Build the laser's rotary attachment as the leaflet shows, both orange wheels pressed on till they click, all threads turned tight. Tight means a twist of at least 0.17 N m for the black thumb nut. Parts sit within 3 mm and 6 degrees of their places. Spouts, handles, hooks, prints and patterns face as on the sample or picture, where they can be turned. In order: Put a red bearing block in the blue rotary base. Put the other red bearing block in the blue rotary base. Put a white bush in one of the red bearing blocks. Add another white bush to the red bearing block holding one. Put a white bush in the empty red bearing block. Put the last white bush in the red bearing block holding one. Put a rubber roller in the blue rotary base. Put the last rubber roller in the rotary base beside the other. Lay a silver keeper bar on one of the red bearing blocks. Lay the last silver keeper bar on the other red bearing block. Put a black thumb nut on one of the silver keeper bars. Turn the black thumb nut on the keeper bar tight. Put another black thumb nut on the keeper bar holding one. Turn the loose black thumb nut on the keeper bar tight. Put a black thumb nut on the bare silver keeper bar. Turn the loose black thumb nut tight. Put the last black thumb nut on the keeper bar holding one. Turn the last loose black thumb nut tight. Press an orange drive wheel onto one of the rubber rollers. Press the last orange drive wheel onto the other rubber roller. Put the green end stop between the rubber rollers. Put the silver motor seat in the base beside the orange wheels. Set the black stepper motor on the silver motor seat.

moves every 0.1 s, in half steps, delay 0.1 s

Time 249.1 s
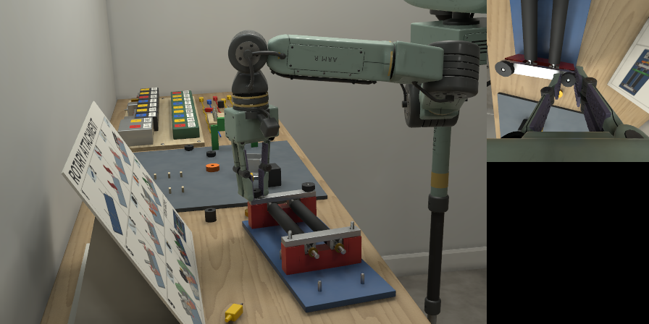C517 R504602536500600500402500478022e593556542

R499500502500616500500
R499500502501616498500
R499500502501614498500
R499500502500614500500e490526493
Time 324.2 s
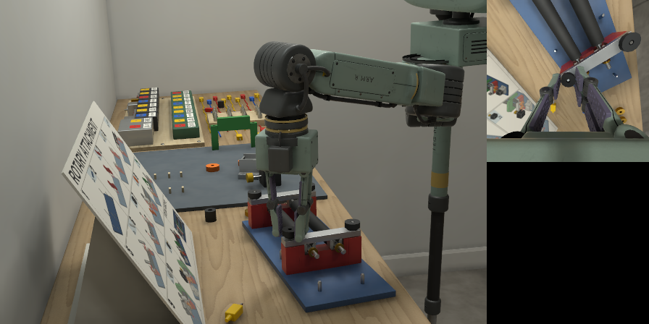C517 R517602488500600500592500461031e586563541

R499498502500490500500
R500500500500448500500
R500500500500408500500
R500500500500390500500
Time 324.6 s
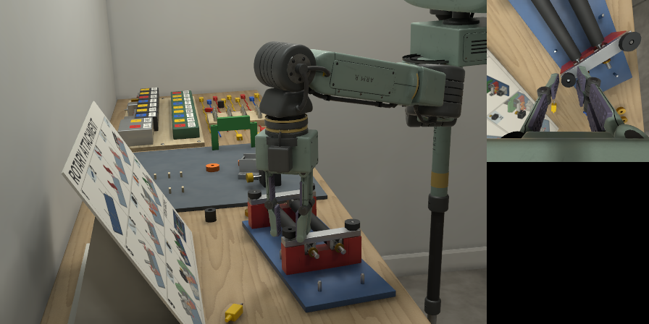C517 R517602488500600500599500483031e586563541

R500500500500386500500
R500500500500386500500
R500500500500384500500
R500500500500384500500
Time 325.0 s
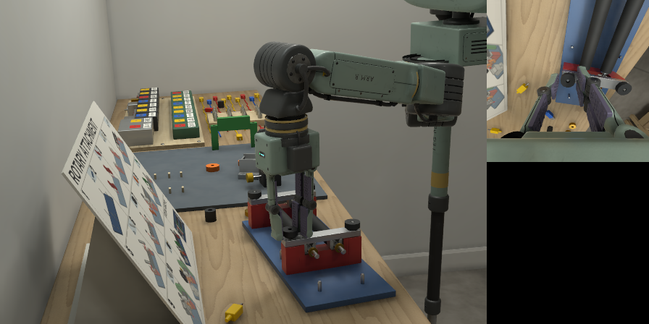C517 R517602488500600500580500560031e586562542

R500498500500384500500
R500500500500388500500
R500500500500384500500
R500500500500384500500
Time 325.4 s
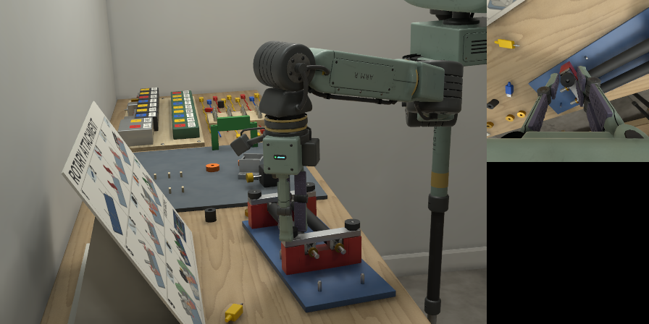C517 R517602488500600500509500600031e586561542

R500500500500384500500
R500500500500386500500
R500500500500384500500
R500500500500386500500
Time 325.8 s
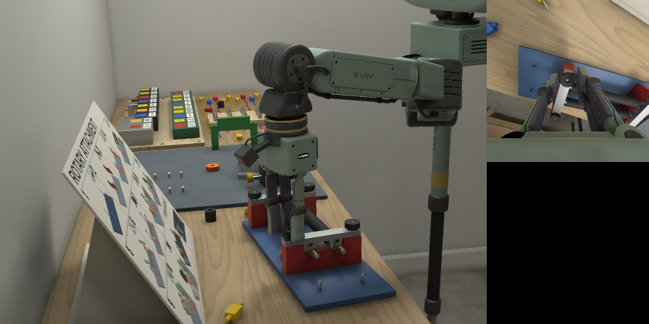C517 R517602488500600500433500574031e586560542

R500500500500384500500
R500498500500384500500
R500498500500386500500
R500500500500384500500
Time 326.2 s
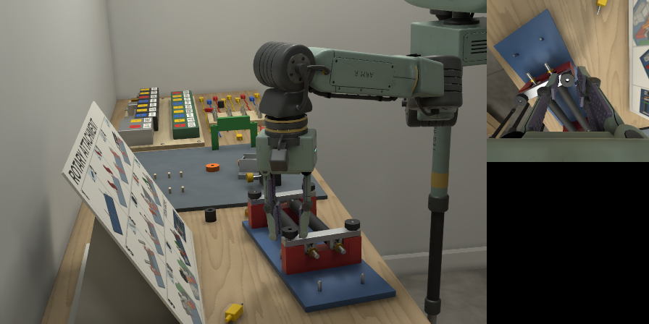C517 R517601488500600500400500500031e586559543

R500502500500386500500
R502500501500386500500
R502498501500386500500
R500498500500384500500
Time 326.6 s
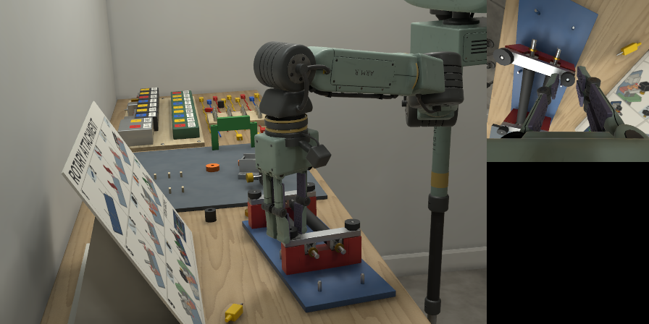C517 R517601488500600500432500427031e587558543

R498500499500384500500
R498500499500386500500
R500500500500394500488
R502500501500426500500
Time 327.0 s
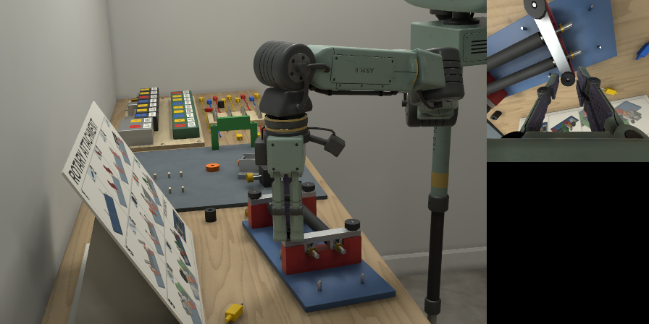C517 R517601488500600500508500400031e586556544

R500500500500468500500
hold
R500500500500502500500
hold
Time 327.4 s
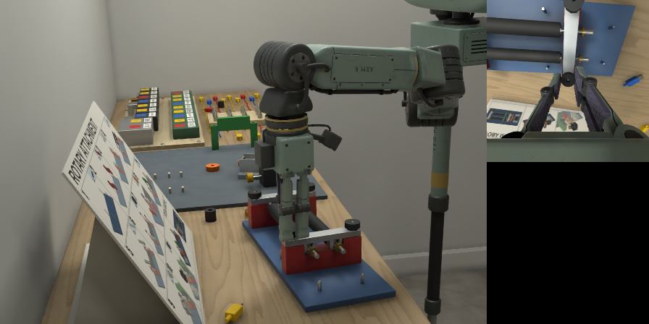C517 R517601488500600500531500405023e587556544

R500500500500502500495
hold
hold
R500500500500546500500
R500500500500592500500
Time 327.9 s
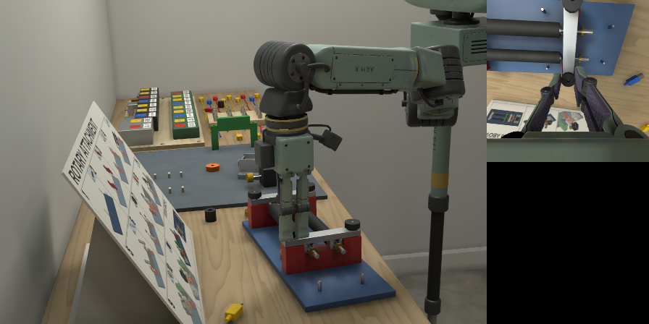C517 R517601488500600500527500404023e587556544

R500500500500614500500
R500500500500614500500
R498500499500616500500
R498500499500614500500
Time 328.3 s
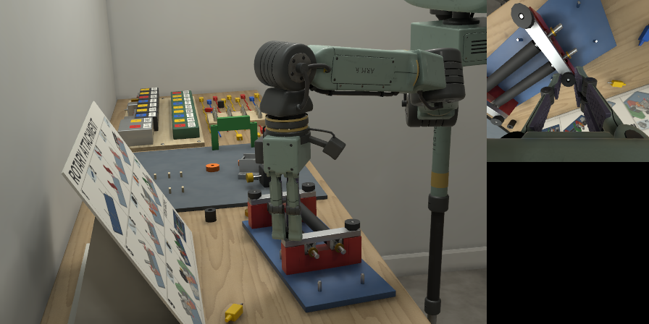C517 R517601488500600500449500414023e587558543

R498500499500616500500
R498500499500616500500
R498500499500614500500
R497500501500616500500
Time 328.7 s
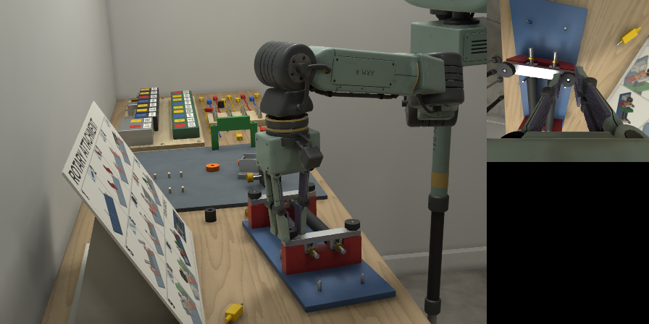C517 R517601488500600500402500480023e587559543

R497500501500614500500
R497500501500616500500
R497500501500616500500
R499500502500614500500
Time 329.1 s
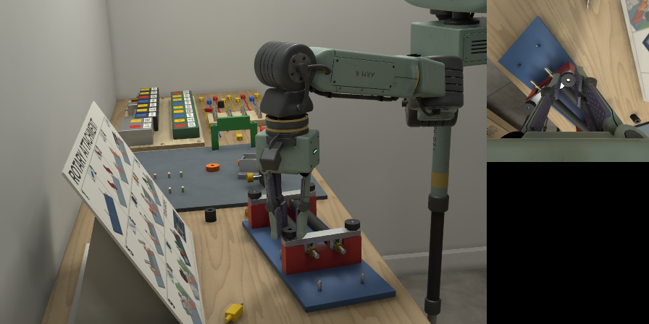C517 R517601488500600500419500558023e587560542

R499500502500616500500
R499500502500616500500
R499500502500616500500
R499500502500614500500
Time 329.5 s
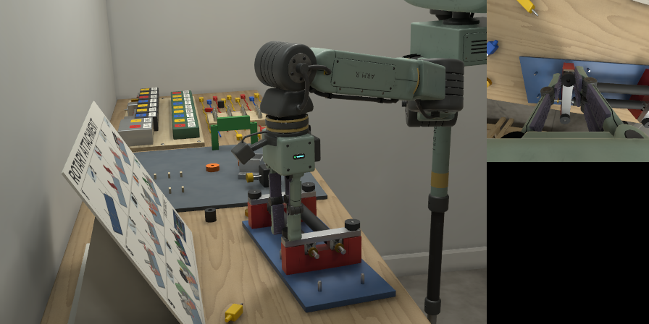C517 R517601488500600500488500599023e587561542

R499500502500616500500
R499500502501616498500
R501500503500618500500
R501500503500614500500
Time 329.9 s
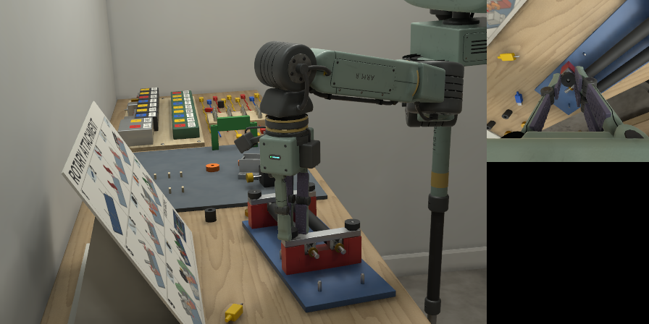C517 R517601488500600500565500576023e586562542

R501502503500614500500
R501502503501614498500
R502502501501616498500
R502502501500610500510
